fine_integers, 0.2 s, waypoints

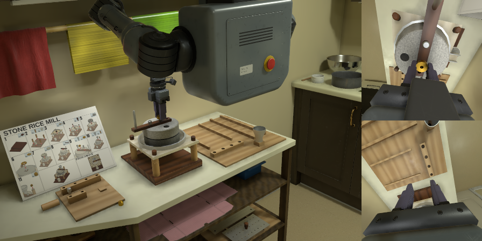R 385 -267 273, 0 0 -100, -99 15 0, 44. L 445 11 247, 0 1 -100, 100 -2 0, 28. Base. Camera -748 723 776, 77 -52 -37, -58 -81 -6
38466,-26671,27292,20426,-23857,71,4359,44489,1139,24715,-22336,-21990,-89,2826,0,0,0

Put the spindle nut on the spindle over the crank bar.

38443,-26629,27280,20426,-23858,62,4359,44316,1262,24615,-26973,-15995,-117,0,2,-4,1
